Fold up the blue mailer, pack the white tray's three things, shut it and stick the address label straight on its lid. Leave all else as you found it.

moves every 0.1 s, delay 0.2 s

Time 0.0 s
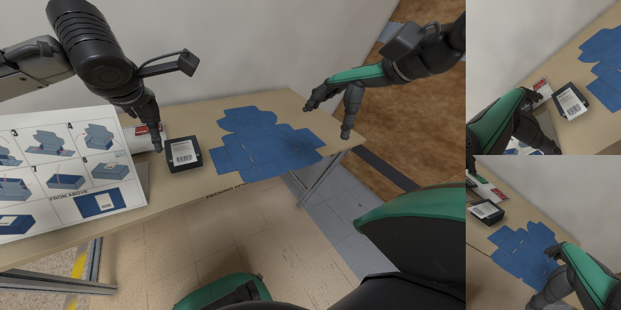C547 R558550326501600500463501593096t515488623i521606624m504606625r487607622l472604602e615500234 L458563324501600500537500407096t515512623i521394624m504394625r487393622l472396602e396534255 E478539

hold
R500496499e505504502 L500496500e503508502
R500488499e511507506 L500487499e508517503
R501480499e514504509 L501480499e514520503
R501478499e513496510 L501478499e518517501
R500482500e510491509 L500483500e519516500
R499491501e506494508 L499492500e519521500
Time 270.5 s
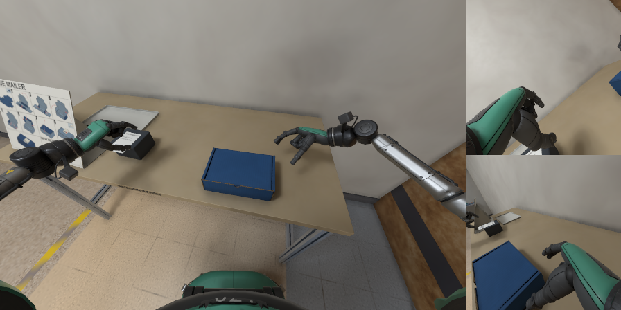C548 R547600343432569477468500595091t515493625i524600625m506600626r490540566l478539559e613571251 L405594350542569559462572442037t515489625i515417625m506457574r490460566l479461560e378567227 E500542

L452514484505505498500
L461511487504504498500
L479506493
L494501499
hold
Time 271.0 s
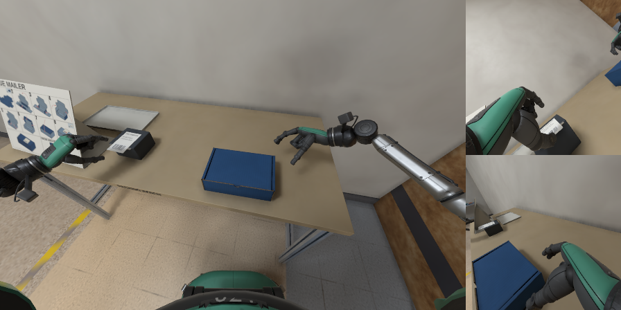C548 R547600343432569477468500595091t515493625i524600625m506600626r490540566l478539559e613571251 L383600342550562561461579452037t515489625i515417625m506457574r490460566l479461560e381572231 E500542

hold
L500500500
hold
L499503500501500499500t500499500i500501500
L499508501504500497500t500494500i500506500m500500499r500500499l500500499
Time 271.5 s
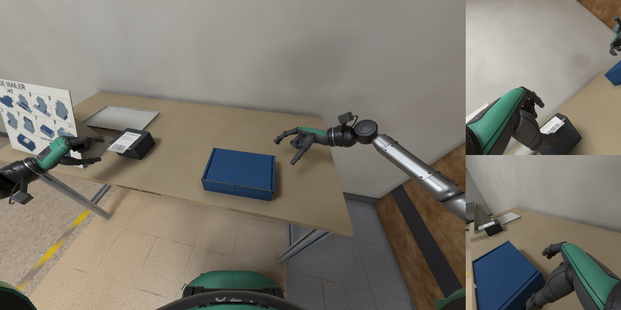C548 R547600343432569477468500595091t515493625i524600625m506600626r490540566l478539559e613571251 L382600342550562561461579452037t515489625i515417625m506457574r490460566l479461560e381571231 E500542

L499513501505501496500t500496500i500504500m501500500l501500500
L499514502506501496500t500497500i500504500
L499515502506500495500t499500500m500500501
L500515501506500495500t500499500i500502500
L500515501505500495500t500494499i500506499m500500499r500500499l500500499
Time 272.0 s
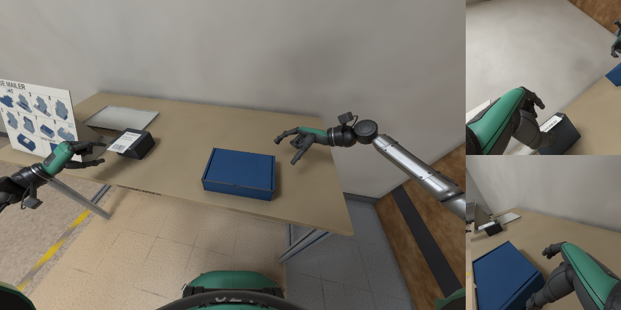C548 R547600343432569477468500595091t515493625i524600625m506600626r490540566l478539559e613571251 L382606343554553565466585459031t515485625i515422625m507457574r490460566l479461560e385577236 E500542

L499514502505501496500t500496500i500503500m500499500r500500501l499500500
L500511505505501496500t500496500i500504500r500500501
L502506510i500501500
L504502513t500494499i500507499m500500498r500500498l501500499
L505500515t500497500i500503500m500501500r500500499l501500500
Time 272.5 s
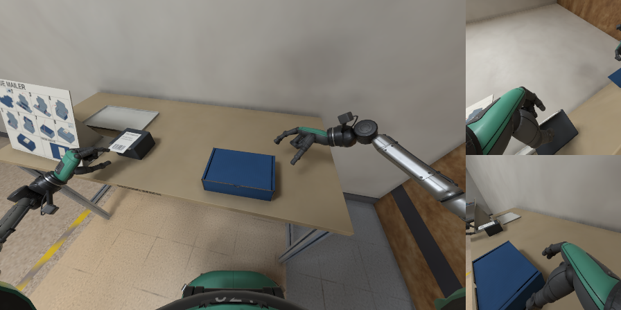C548 R547600343432569477468500595091t515493625i524600625m506600626r490540566l478539559e613571251 L383612345558543569472590467023t515480624i515427625m506456574r490460566l478461560e391581246 E500542

L505500515t500496500i500503500
L504499515t500497501i500502501m500500501r500500501
L503499512t500497500i500503500
L502500507t500499500i499500500
Li499500500
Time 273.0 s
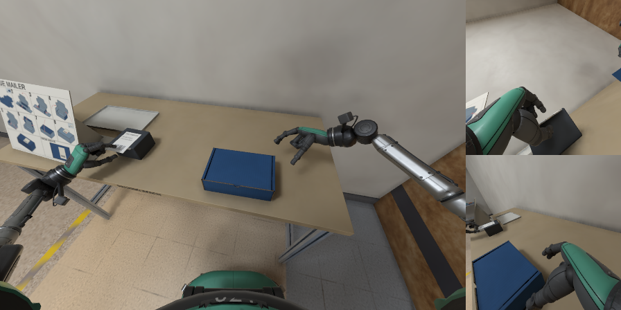C548 R547600343432569477468500595091t515493625i524600625m506600626r490540566l478539559e613571251 L385612353558543569472590467015t515474625i516432625m506457574r490460566l479461559e393580255 E500542

hold
Lt500498500i500502500
Lt500495500i501506500
hold
Lt499496500i500505500
Lt499496500i500505500
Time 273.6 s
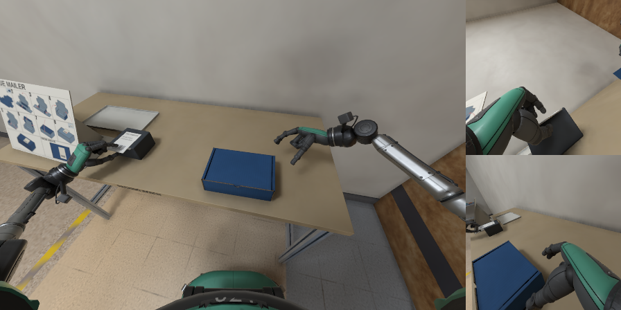C548 R547600343432569477468500595091t515493625i524600625m506600626r490540566l478539559e613571251 L385612353558544569472590467010t515471624i515435626m506457574r490460566l479461559e394580255 E500542

Lt500496500i500505500
Lt500496500i500506500
Lt500495500i501506500
Lt500495500i501506500
Lt500495500i501505499
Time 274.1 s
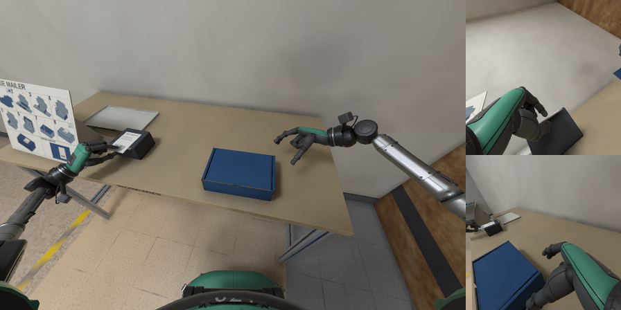C548 R547600343432569477468500595091t515493625i524600625m506600626r490540566l478539559e613571251 L385612353558544569472590467000t515465624i516443626m506457574r490460566l479461559e394580255 E500542

Lt500495500i500502500
Lt501496498i501506498
Lt501491496i502512496m500500497r500500498l500500498
Lt501487494i503517493r500500497
Lm500500497r500500497l501500497
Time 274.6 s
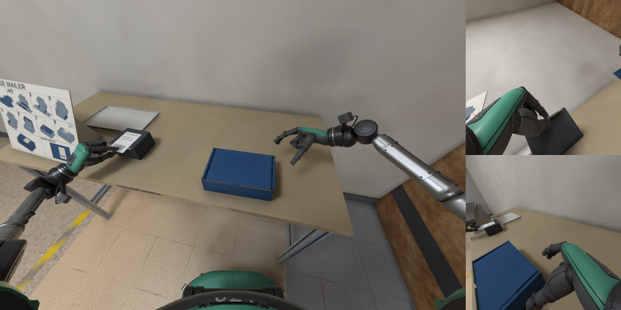C548 R547600343432569477468500595091t515493625i524600625m506600626r490540566l478539559e613571251 L385612353558544569472590467000t515461624i516447626m506456574r490460566l479461559e394580255 E500542

Lm500500497r500500497
Ri500501500 Lm500500497r500500497l501499498
Rt500499500i499502500m500501500r500500503l501500501 Lm500500497r500500497l500500498
Rt500497499i498504500m499503500r499499521l502496511
Rt500496499i498504499m498505500r497521547l499507535 Lm500500497r500500497l500500498
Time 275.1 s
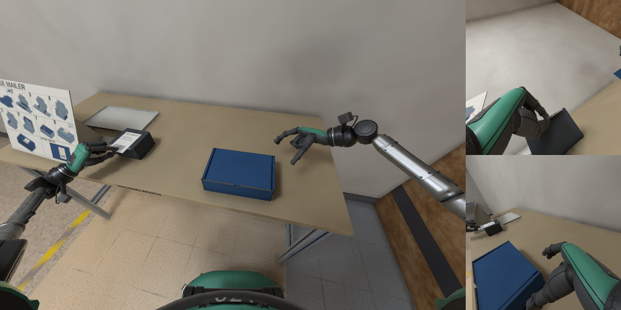C548 R547600343432569477468500595092t515493625i524600625m506600626r490540566l478539560e613571251 L385612353558543569472590467000t515460624i517448625m506456569r490460561l479460555e394580255 E500542

Rt500496499i498503499m498505500r497559549l495538546
Rr498559530l491561530 Lm500500497r500499498l500499498
Rr500538506l494550507
Ri500501500r501517498l499526495
Rt500499500r500509499l501510496 Lm500499499r499499499l500499499
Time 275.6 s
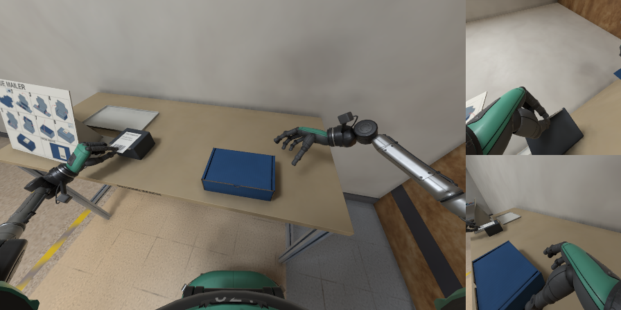C548 R547600343432569477468500595096t515489623i521605624m504606626r487595623l473586609e613571251 L385612353558543569472590467000t515460624i517448625m506456564r491460558l479460552e394580255 E500542

R499499499502498498500t500503501i500496501r500501499l500504498 L499498499
R497497498505492495500m500496500 L499494499
R495495496507487493500t500504501i500497501m500495500r500496500l500497501 L499490499r500499499
R494494495508485492500t500505501i500496501r500496500 L499487499
R494494494509484492500t499505500i500494500m500496500r500494500l500498501 L499485500
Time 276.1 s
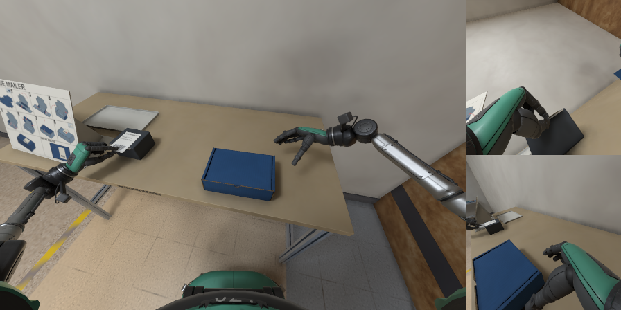C548 R547600343436573476462497592096t516491624i521602625m504604626r488603621l472599605e612571253 L385610353558544569472590467000t515460624i517449625m506455563r490459557l478459551e393580254 E500542

R494494494509484492500t499505500m500496500r500495500 L500483500
R494495495509484492500t500504500i500497500m500491500r500494500l499497501 L501482502
R495495495509485492500t500504500i500496500m500496500r500494500 L502482503
R495495495509485492500t500508500i500494500m500493500r500495500l500495502 L501481504
R495495494508485492500t500504500i500496500r500494500 L501480503
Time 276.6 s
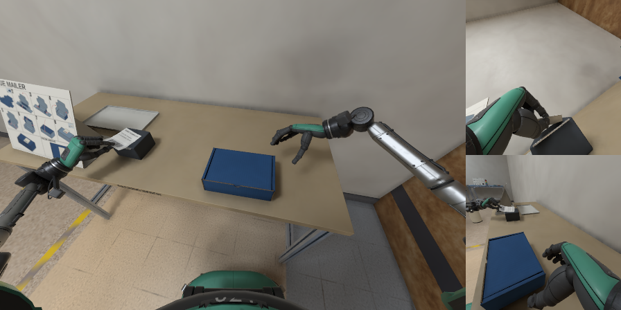C548 R545598340455585473438492578081t515498625i521595626m504595626r488594621l473592608e610570258 L385603354558544569472590466000t515459623i517449625m506455563r490458556l478459551e390579249 E500542

R495495494508485492500t500507500i500494500m500491500r500495500l500497500 L501478503
R495495494509485492500t500504500i500496500m500495500r500495500 L501475504
R495496494509484492500t500508500i500492500m500492500r500495500l500497500 L505475504
R495496494509484492500t500509500i500496500r500495500l499497500 L511477502500499499500t502489496r500499499
R495495494508485492500t500510500i500493500m500491500r500491500l500496500 L521484498e498505480
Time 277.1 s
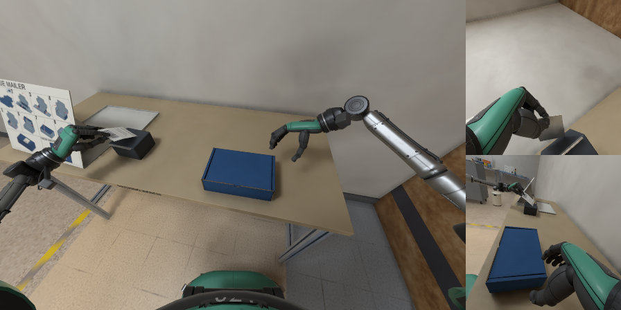C548 R543596337474594477418492557064t515507625i521586626m504585626r488586621l473586609e609568262 L386592356558544569472590466000t515459623i517449625m506455563r490458556l478459551e387576246 E500542

R495495494508485492500t500503500m499495500r500495500 L536493492500499497500e502512473
R496496495507487494500t500503500i500495500m499495500r500495500l500497500 L537498491500499497500e501509474
Rt500503500i500495500m500497500r500497500l500497500 L523500494e494496483
R500500499501498499500t500507499i500496499m500497499l500496500 L507499498e488483494
R500500500t500501500i500498500m500499500l500500499 Le486478499
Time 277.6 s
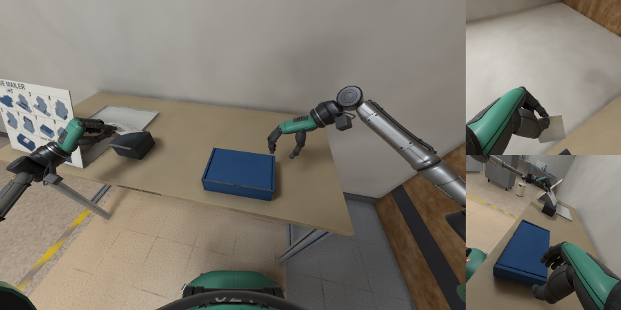C548 R542594335491599486406496534045t515517625i521578626m504575626r488577621l473580610e607567265 L399587354558542570475591465000t515459623i517449625m506455563r490457556l478459551e386578236 E500542

Rt500500499i500499500l500498500 Le486477501
Rt500499500 L500501500e487478503
Le489478503
Le490478504
Le491479505
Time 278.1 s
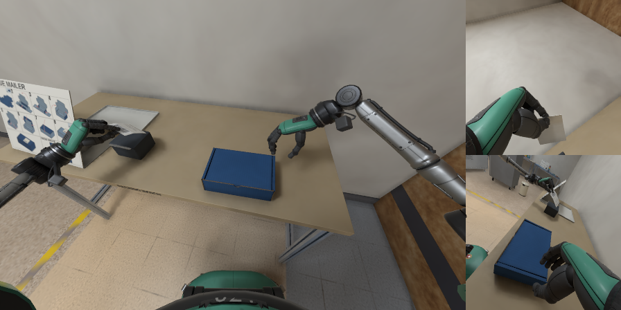C548 R542594335491599486406497534039t515520624i521574625m504574626r488575621l473577609e607567265 L400587354558542570475591466000t515459623i517449625m506455563r490457556l478459551e379567236 E500542

Le493480505
Lt503489496e494481506
R499499499502498499500t500504500i500496500m500496500r500496500l500497500 L507500498499500500500
R497499496505492496500t500506499m500498499l500496500 L525501493499499499500e495488494
R497497495506489494500t500501500i501499500m500498500r500499500l500501500 L543501489499498497500e495489490
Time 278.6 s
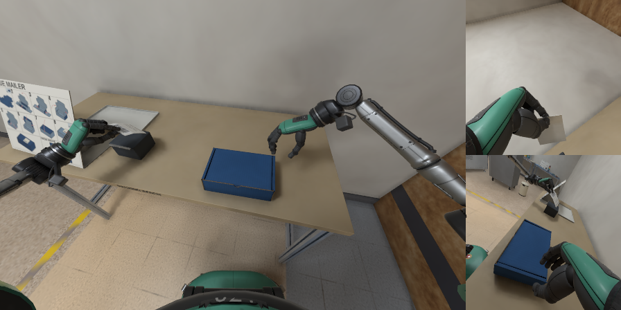C548 R542594335491599486406497534039t515520624i521574625m504574626r488575621l473576610e607567265 L400587354558542570475591466000t515459623i517449625m506455563r490457556l478459551e375558238 E500542

Rt500503500i500498500m500498500r500499500l500499500 L551501487499498497500
Rt501512497i500493498m500496499r500499500 L551502488499498497500
Rt500500501i500499500m500499500 L551502488500499497500
Rt500496501 L551502488500499496500
L550501487499499496500
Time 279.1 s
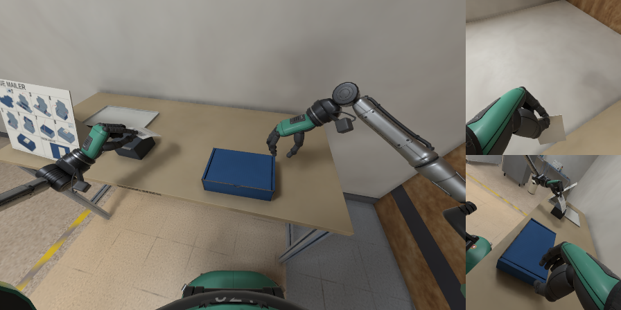C548 R541594334498600491403501524022t516530623i521567624m504569625r488571621l472573610e607566266 L421588349557541571481591463000t515459623i517449625m506455563r490457556l478459551e374556234 E500542

L550501487499498497500
L550501487500498497500
L551501487500498497500
L550501487499499496500
L550500488499499496500
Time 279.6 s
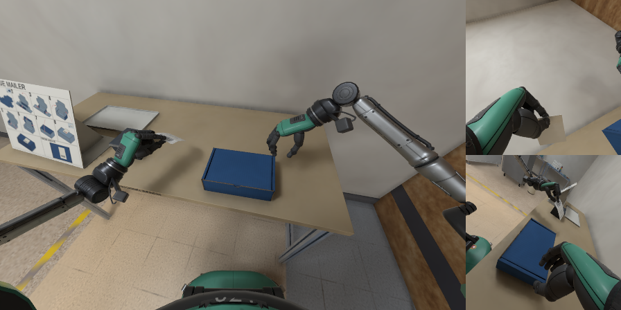C548 R541594334498600491403501524031t515524624i521570625m504570625r488571621l472573610e607566266 L447589343557538573488592462000t515459623i517449625m506455563r490457556l478459551e379569229 E500542

L550501488500498496500
L550501487500498497500
L550501487499498497500
L550501487499499497500
L550501488500499496500
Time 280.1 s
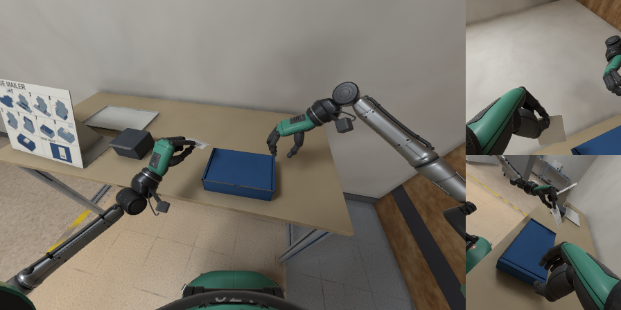C548 R541594334498600491403501524031t515524624i521570625m504570625r488571621l472573610e607566266 L472589336557535574494592461000t515459623i517449625m506455563r490457556l478459551e398591222 E500542

L550502488500499496500
L550502488499498497500
L550502487499498497500
L550501487499498497500e548511490
L543501489500499497500e537507495
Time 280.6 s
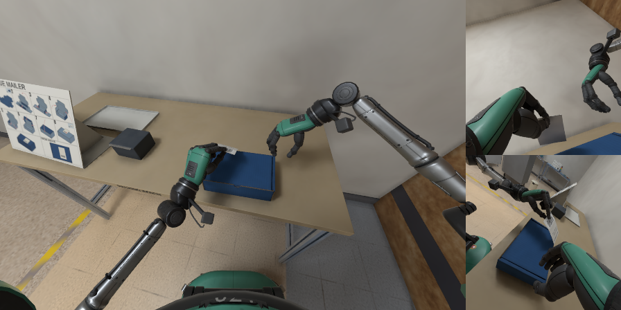C548 R541594334498600491403501524031t515524624i521570625m504570625r488571621l472573610e607566266 L497590330557533576501591459000t515459623i517449625m506455563r490457556l478459551e425605215 E500542

L525500494e521503498
L508500498500500499500e506501500
R499499500
hold
hold
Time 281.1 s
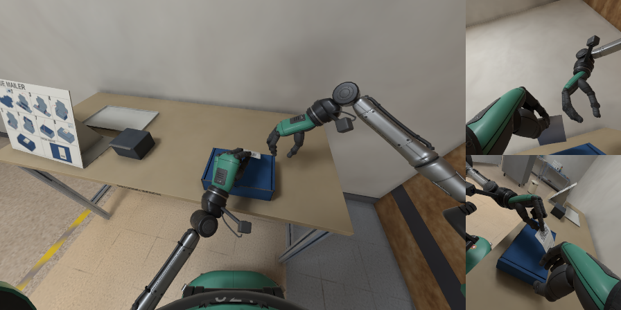C548 R541594334498600491403500524031t515524624i521570625m504570625r488571621l472573610e607566266 L511590327556531577505591459000t515459623i517449625m506455563r490457556l478459551e435606214 E500542

L501504499500498497500
L502510498501496494500
L503512498501495493500t504489496
L502508499501496495500
L501504500
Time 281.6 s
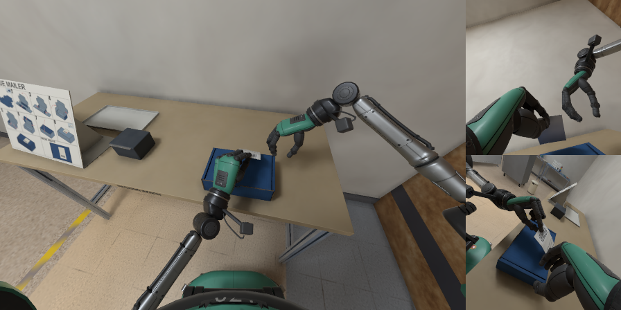C548 R541594334498600491403500524031t515524624i521570625m504570625r488571621l472573610e607566266 L512592326555528579511591460000t515459623i517449625m506455563r490457556l478459551e435606214 E500542

L501503500500499499500
L500504501
L500506501
L500507499
R499500500 L499507497
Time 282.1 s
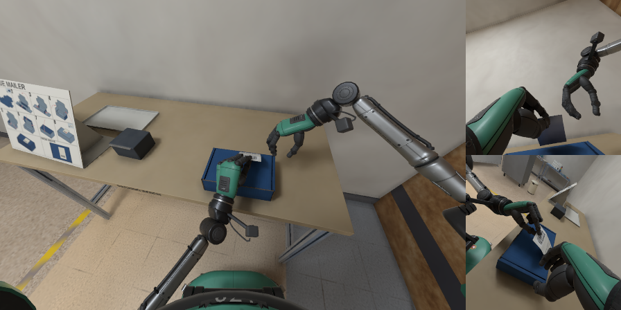C548 R541594334498600491403500524031t515524624i521570625m504570625r488571621l472573610e607566266 L512595326554525580516591461000t515459623i517449625m506455563r490457556l478459551e435607215 E500542

R486502505 L499507496
R469506513 L499508496
R458509518 L499508496
R456510518 L498508496
R463511514501500500500 L499508496499500500500
